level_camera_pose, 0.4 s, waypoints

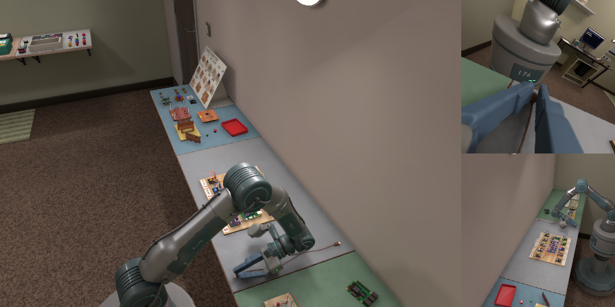R -3 1034 733, -88 39 -26, -35 -19 91, 10. Base. Camera 1063, -2 58 81, 100 3 0
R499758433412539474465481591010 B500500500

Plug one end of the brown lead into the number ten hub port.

R498736456435574485458481589007
